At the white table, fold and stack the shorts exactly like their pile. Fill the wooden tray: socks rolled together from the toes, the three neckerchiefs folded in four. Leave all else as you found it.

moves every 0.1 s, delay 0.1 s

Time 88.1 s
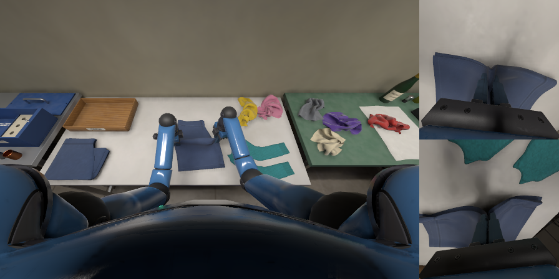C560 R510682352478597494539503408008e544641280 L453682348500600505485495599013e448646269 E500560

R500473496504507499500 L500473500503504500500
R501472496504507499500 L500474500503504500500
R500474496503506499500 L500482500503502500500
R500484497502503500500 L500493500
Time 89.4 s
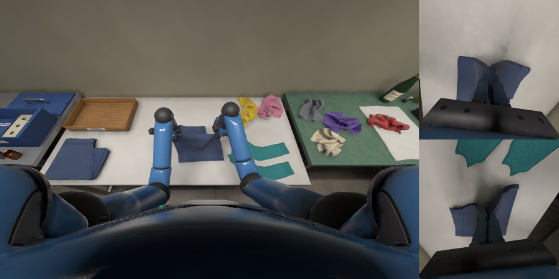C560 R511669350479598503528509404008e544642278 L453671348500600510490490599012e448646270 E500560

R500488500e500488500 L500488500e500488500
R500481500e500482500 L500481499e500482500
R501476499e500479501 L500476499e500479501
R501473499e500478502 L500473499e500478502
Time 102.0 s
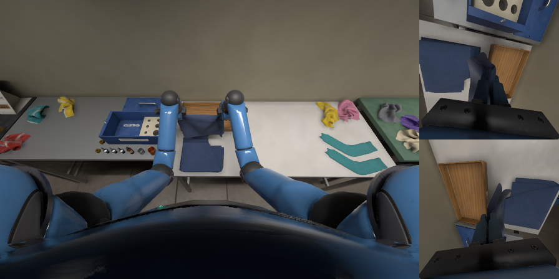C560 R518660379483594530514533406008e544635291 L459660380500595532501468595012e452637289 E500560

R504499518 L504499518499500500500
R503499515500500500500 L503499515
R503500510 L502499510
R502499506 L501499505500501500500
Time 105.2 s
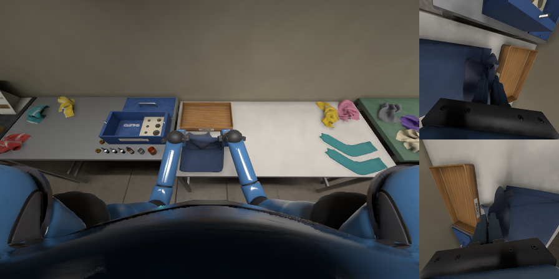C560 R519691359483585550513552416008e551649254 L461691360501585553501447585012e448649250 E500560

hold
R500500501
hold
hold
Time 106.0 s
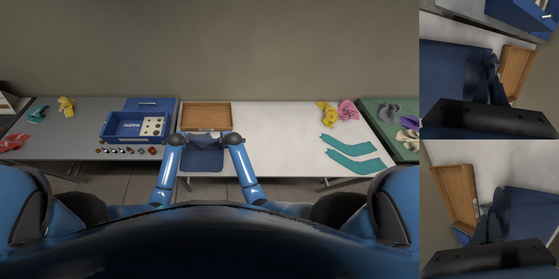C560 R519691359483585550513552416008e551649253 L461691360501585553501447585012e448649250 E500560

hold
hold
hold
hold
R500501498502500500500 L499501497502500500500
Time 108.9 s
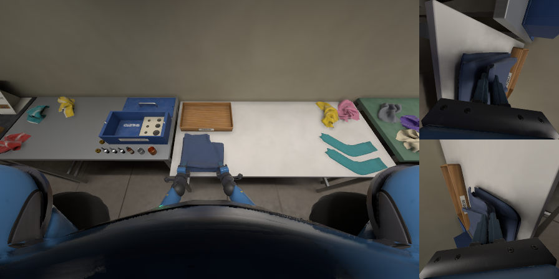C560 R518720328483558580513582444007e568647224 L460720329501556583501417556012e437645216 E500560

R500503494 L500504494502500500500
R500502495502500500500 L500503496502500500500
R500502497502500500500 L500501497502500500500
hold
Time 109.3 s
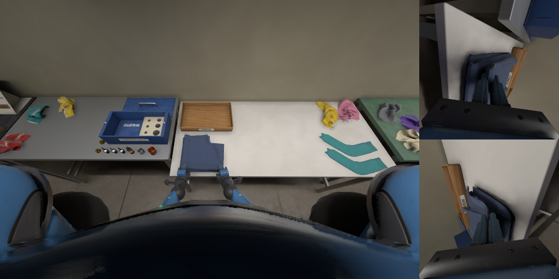C560 R518722326484555582513583447007e569647224 L460722327501554584501416554012e436645215 E500560

R500499500501500500500 L500500499501500500500
R500499500
hold
hold
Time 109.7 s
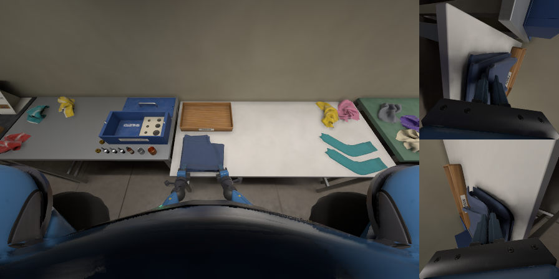C560 R518722326484554582513584447007e569646224 L460722326501553585501415553012e436645215 E500560

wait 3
R500500499 L499500499
R499501498 L499501498
R499502496 L498501496
R498501495 L498501495
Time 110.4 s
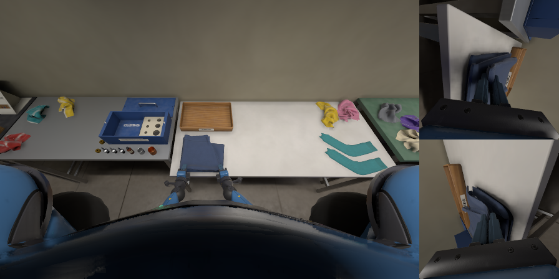C560 R518722325484554582513584447007e569646224 L459722326501553585501415553012e436644215 E500560

R498501496 L498501496
R498501497500500500510 L498501497500499500510
R499500499500500500504
R499498501500500500515 L500498500500500500511
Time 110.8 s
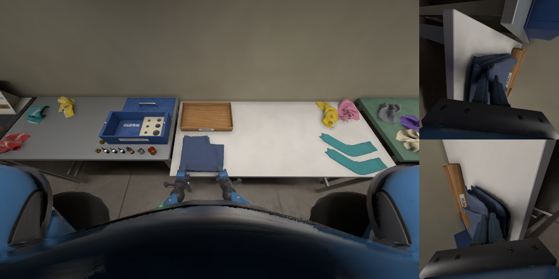C560 R517723324484554582513584447011e570646225 L459722325500553585500415553019e435644214 E500560

R499496502 L500497502
R499496503500500500518 L500496503500500500512
R500496502 L500495503500500500500
R500497502 L500498501
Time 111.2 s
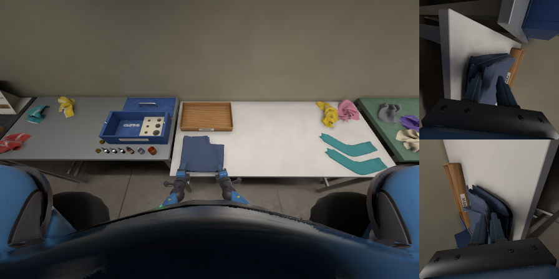C560 R517721325484554582513584447012e570646225 L459721325501553585500415553034e436644214 E500560

R500498501
hold
hold
hold
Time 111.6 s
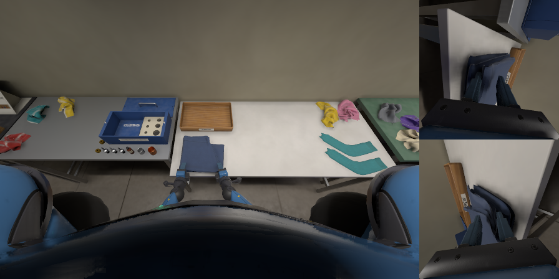C560 R517721325484554582513584447033e570646225 L459721326501553585500415553034e436644214 E500560

R500500498 L500500498
R500500496 L500500496
R500500492 L500500493
R500500489 L500500490
R500501487 L500500487
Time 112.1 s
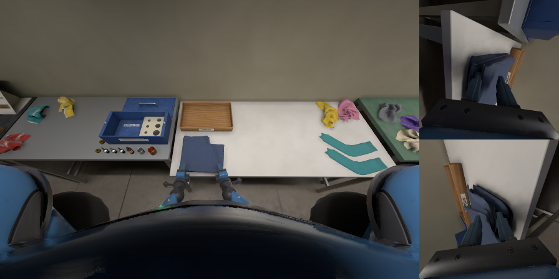C560 R517721322484554582513584447033e572646224 L459721323500553585500415553034e434643212 E500560

R500501486 L500500485
R500500486 L500500485
R500500486 L500501486
R500501487 L500501487
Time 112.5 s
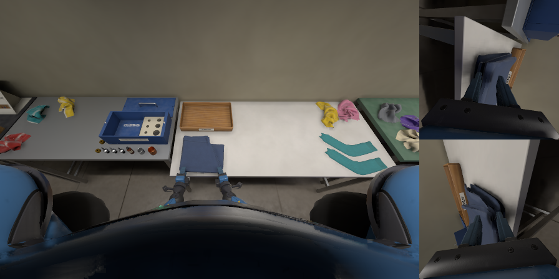C560 R517721316484554582513584447033e576645224 L459721317501553585500415553034e429642210 E500560

R499500488 L500500488
R500496489 L500496489
R500492490 L500491491
R500486491 L499486491
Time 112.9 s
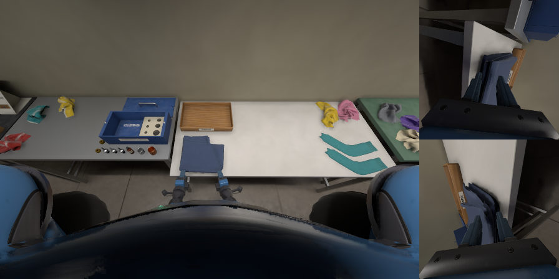C560 R517720311484554582513584447033e581644225 L459720312501553585500415553034e424639208 E500560

R500482491 L500482491
R500480492 L500480491
R499480493 L500480493
R499484495 L500484495
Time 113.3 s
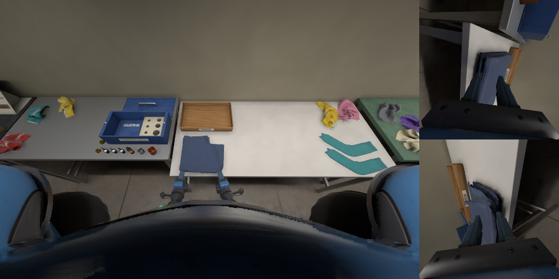C560 R517713308484554582513584447033e586642224 L459713308501553585500415553034e418637206 E500560

R500489497 L500489497
L500495499
hold
hold
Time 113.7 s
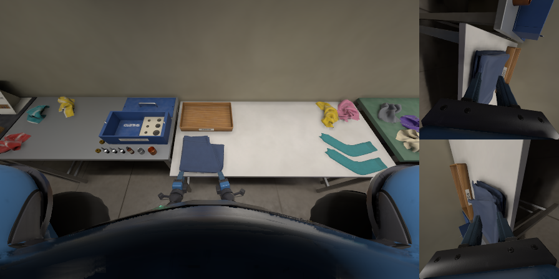C560 R517708306484554582513584447033e589641224 L459708307501553585500415553034e414635205 E500560

hold
R500497501496502502500 L500497502496496496500
R502493504491506503500 L500494504491492491500
R504490507490507504500 L500490506490490489500
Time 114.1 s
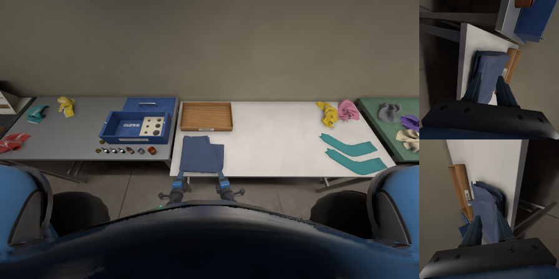C560 R517707307486559579509581442033e588641223 L459707308499559581492419558034e417635203 E500560

R505488509490507504500 L500487508490490489500
R507486510490507504500 L501486510490491489500
R507486511490507504500 L501487511490491489500
R507489510490507504500 L500490511489491489500
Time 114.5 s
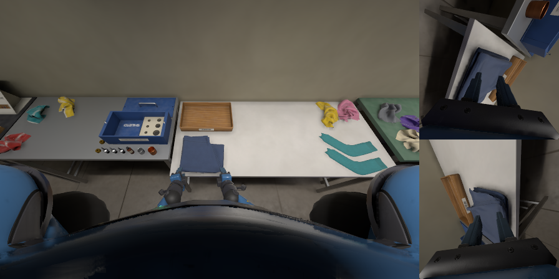C560 R519702311489569572499572431033e584641218 L459702311499569573473430566034e424636201 E500560

R507493509490507503500 L500493510490491490500
R508497508491509503500 L501496509493488491500
R508499507493511503503 L501499509495484493500
R508500507494512503500 L500500509495482494500
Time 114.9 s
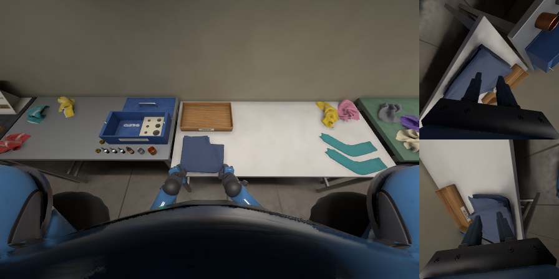C560 R523700315495578562484560422033e575643216 L459699316497578562449445566034e432640206 E500560

R509500507494512504504 L500500509495482494503
R510501506494512504500 L500500509496483493500
R510500506494512503500 L501501509496483494500
R511500506494511503500 L501501509495483494500
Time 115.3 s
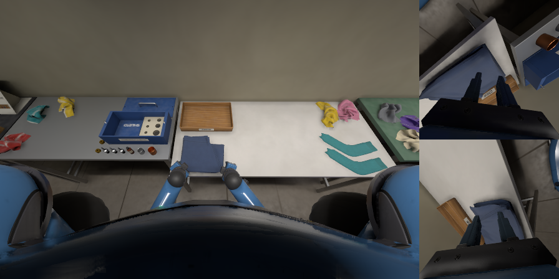C560 R527700318501584555466552421037e570645219 L459700320489583555428455553035e434644215 E500560

R511501507494511504500 L501500509495483494500
R511501507494512503500 L501501509496482494500
R511501506494512503503 L501501509496482494500
R511501506494512503500 L501501510496483493500
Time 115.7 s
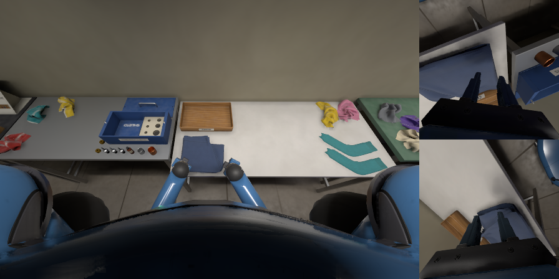C560 R532700320505588546450542424037e565647222 L459700324483588545412466534037e438647224 E500560

R512501506494512503504 L501501510495483493500
R512501506494511504500 L501501509495483494503
R512501506494511504506 L501501509496483494500
R511501505493512503500 L501501508496483494500
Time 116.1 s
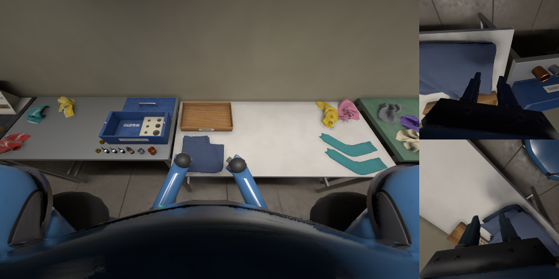C560 R537701323507593537435532431043e560648226 L460701328482592535403477511037e443649233 E500560

R511501505493512503500 L501500508495483494504
R510501504494512503500 L501500508495483494500
R510500504494511503500 L501501508496482494500
R510501504494511504500 L501501507496482494500
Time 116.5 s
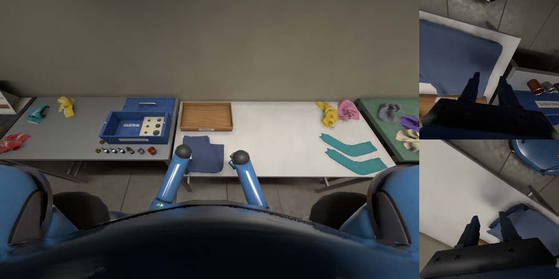C560 R542701325508596526422523441043e557649232 L460701332483596523402486486041e446650242 E500560

R510501504494512504503 L501501506496483493500
R508500504494512503500 L500501506496483493500
R507500503494511503504 L500500506496483494503
R507500503494511503500 L501500505495483494500
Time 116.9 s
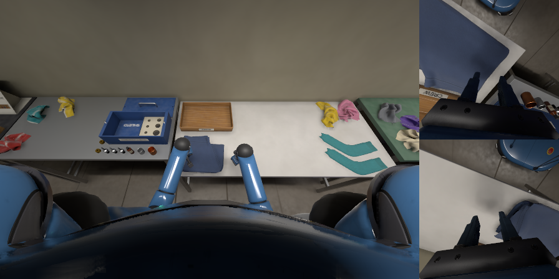C560 R545702327506598516412513454043e555650239 L460702334488598513408494461041e448649249 E500560

R506501502494512503505 L501500504495483494500
R505501502494512504500 L500501503496483494500
R504500502494511504500 L500501503496483494500
R503500501494511503500 L501500502496483493500
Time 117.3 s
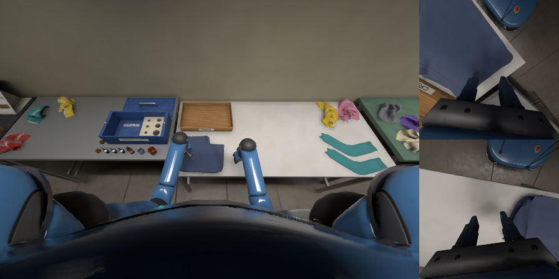C560 R548702328503600506405504470048e554650245 L461702336495600504421498439044e449649255 E500560

R502500500494511503500 L500499501496484494500
R501499500496507502500 L500500500497490497500
R500499500
hold
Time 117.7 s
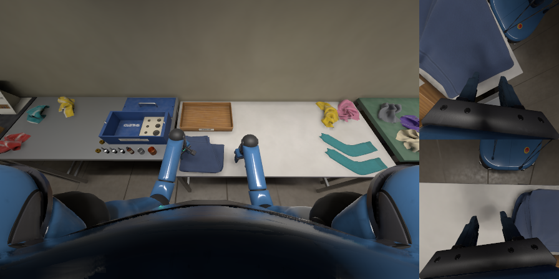C560 R548702328500600500402500480048e554649248 L461702336500600499431500427044e449648257 E500560

hold
hold
hold
B500499500
B500495500
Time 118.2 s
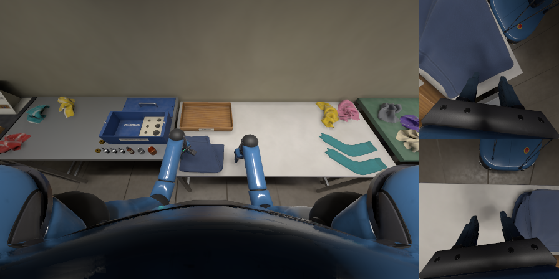C560 R548702328500600500402500480048e554649248 L461702336500600500431500428044e449648258 E500560

L500499500 B500491500
B501488500
B501485500
B501481500
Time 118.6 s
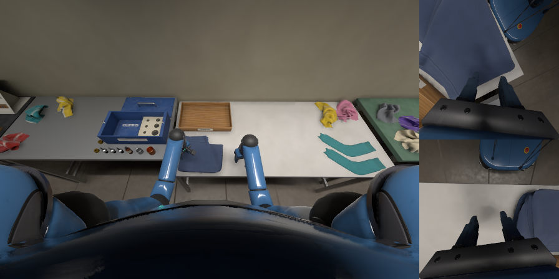C560 R548702328500600500402500480048e555649249 L461702336500600500431500428044e450648258 E500560

B501477500
B502474500
B502471500
B502468500
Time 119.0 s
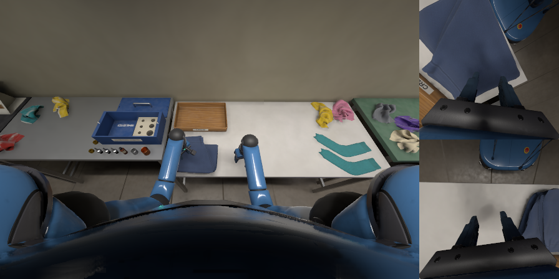C560 R548702328500600500402500480048e556649248 L461702336500600500431500428044e451648258 E500560

B501464500
B502461499
B502459499
B502457500
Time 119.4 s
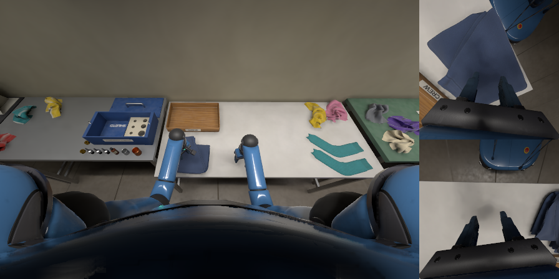C560 R548702328500600500402500480048e557649249 L461702336500600500431500428044e451648258 E500560

B502454500
B503451500
B503449500
B503446500
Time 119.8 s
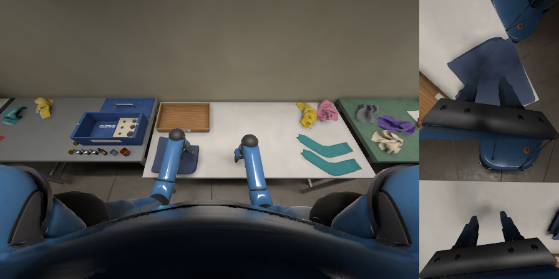C560 R548702328500600500402500480048e557649249 L461702336500600500431500428044e452648258 E500560

B503444499
B503443500
B503442500
B503440500
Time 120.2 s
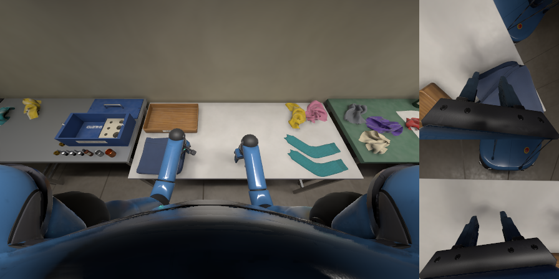C560 R548702328500600500402500480048e557649248 L461702336500600500431500428044e452648258 E500560

B503438499
B503437500
B503436500
B504435500
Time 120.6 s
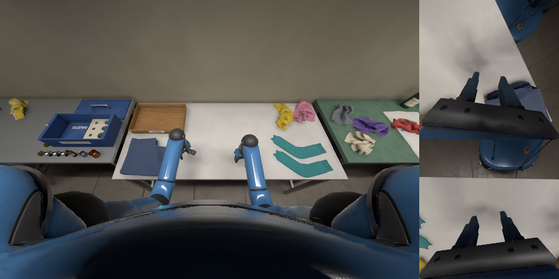C560 R548702328500600500402500480048e558649248 L461702336500600500431500428044e452648258 E500560

B504434499
B503435499
B503435500
B504434500
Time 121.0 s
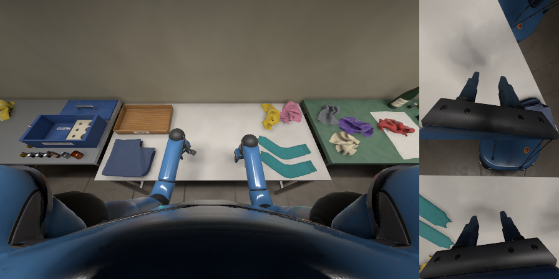C560 R548702328500600500402500480048e557649248 L461702336500600500431500428044e452648258 E500560

B504434500
B503435500
B503436500
B503436499
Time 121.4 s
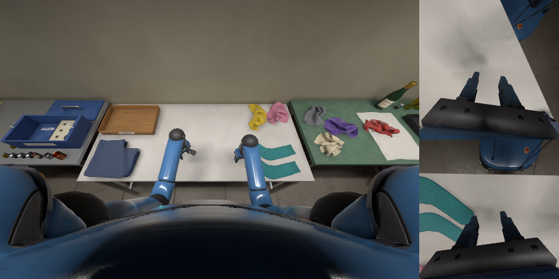C560 R548702328500600500402500480048e557649248 L461702336500600500431500428044e452648258 E500560

B504437499
B503439500
B503440500
B503441500
